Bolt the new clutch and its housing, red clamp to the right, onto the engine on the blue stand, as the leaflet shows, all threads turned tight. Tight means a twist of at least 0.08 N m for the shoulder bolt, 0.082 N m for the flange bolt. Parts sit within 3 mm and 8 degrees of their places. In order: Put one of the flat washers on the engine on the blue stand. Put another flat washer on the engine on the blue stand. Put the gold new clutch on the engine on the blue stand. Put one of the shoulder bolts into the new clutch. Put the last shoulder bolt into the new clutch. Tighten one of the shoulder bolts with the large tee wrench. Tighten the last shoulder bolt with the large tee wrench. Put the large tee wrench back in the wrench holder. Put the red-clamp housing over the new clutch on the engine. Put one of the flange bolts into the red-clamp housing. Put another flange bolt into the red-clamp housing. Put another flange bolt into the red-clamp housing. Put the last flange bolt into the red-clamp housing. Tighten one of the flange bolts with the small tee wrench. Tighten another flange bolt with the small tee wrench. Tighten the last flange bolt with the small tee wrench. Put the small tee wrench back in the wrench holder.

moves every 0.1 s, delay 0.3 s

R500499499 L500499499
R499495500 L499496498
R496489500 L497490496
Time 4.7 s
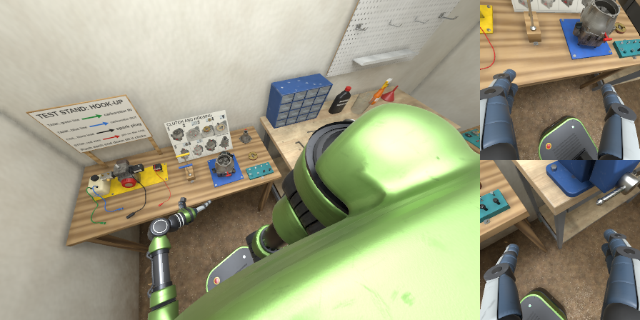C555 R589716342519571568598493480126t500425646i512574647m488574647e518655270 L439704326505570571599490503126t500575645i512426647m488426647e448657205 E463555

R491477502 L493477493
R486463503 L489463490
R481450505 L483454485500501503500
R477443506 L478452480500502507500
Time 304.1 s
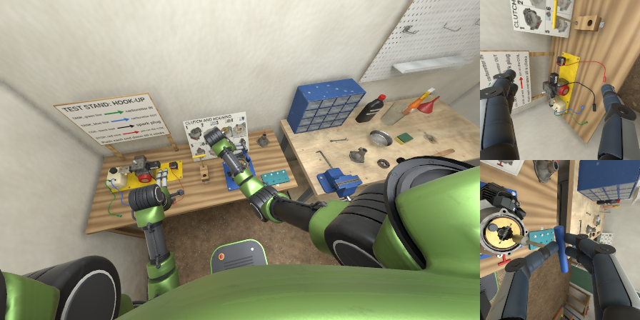C558 R502682379577558527555419519007t500489644i512513646m488514646e520642298 L416671323479564573518576438126t500575645i512426647m488426647e447654216 E488558

R507499500500537501500t500499500i500501500m500501500
R504499499501519501500t500498500i500502500m500502500
Rt500497500i500503500m500503500
Rt500497500i500503500m500503500
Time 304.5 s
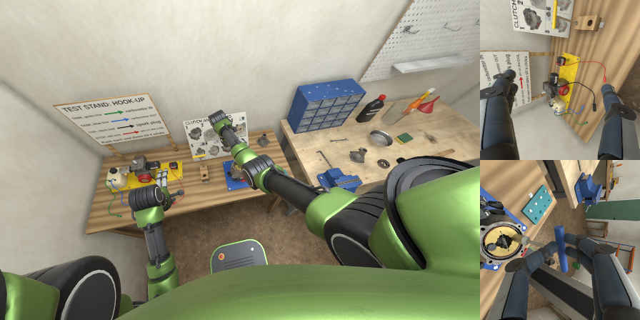C558 R505682379573558464552418475008t500489644i512513646m488514646e515624319 L416671323479564573518576438126t500575645i512426647m488426647e447654215 E488558

Rt500497500i500503500
R499496501m500501500
R496492503500499500500
R494484503500494500500
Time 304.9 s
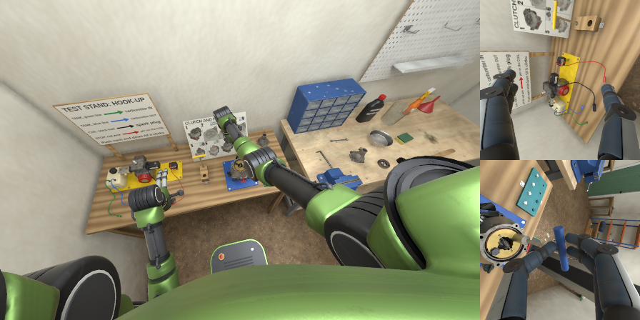C558 R505682378566559453548419466014t500486644i512517647m488517646e516621323 L416671323479564574518576438126t500575645i512426647m488426647e447654215 E488558

R492477501500488500500
R492478497500474500500t500499500
R491482494500460501500t500498501
R491489489500446500500t500497501
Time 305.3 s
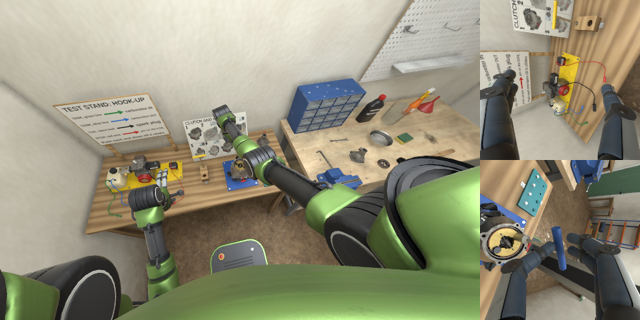C558 R504680380567559454548419467018t500484644i512519647m488519647e515620323 L416671323479564573518576438126t500575645i512426647m488426647e447654215 E488558

R492494486500437500500
R494498484500431499500t500498500
R498499483500429499500
R501500483500429499500t500499500
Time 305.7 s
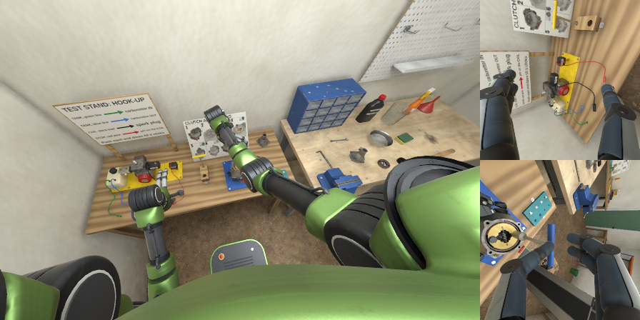C558 R501674379579560484559420488020t500482645i512519647m488519647e514629313 L416671323479564573518576438126t500575645i512426647m488426647e447654215 E488558

R504500483500429499500
R507500485500429499500
R510500486500429499500
R512499488501431500500
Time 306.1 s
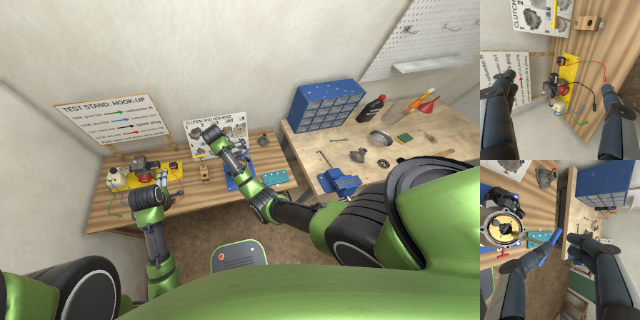C558 R500673376560560553545420539021t500480645i512519647m488519647e528649285 L416671323479564574518576438126t500575645i512426647m488426647e447654216 E488558

R513499490501432500500
R514499493501432500500
R515499495501433500500
R513499497501439500500
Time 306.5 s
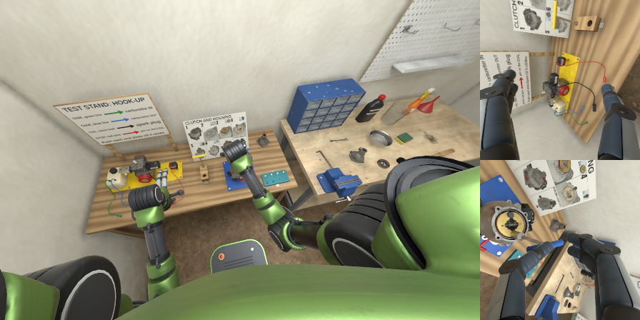C558 R501673373502560580502420560022t500480645i512519647m488519647e544655267 L416671323479564574518577438126t500575645i512426647m488426647e447654216 E488558

R511499499501450500500
R507499500501465500500
R504499499
hold
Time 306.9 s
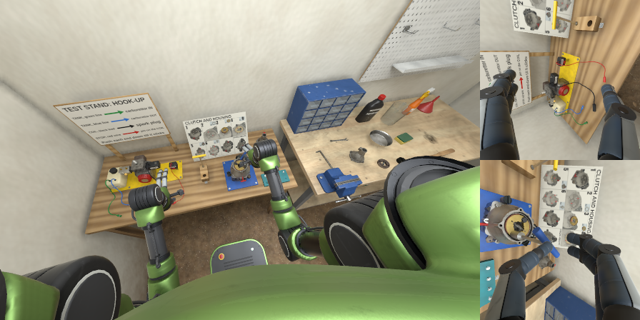C558 R504673371451559564465419548022t500480645i512519647m488519647e547656266 L416671323479564574518576438126t500575645i512426647m488426647e447654216 E488558

hold
hold
hold
R500507500500497500500
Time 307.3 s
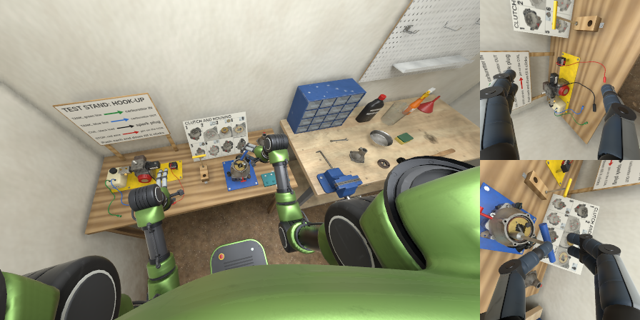C558 R505673370434559547452419534022t500480645i512519647m488519647e547655270 L416671323479564573518576438126t500575645i512426647m488426647e447654216 E488558

R500515501500494500500
R499520502500493500500
R498521502500493499500t500504500i500495500m500496500
R496516502m500495500
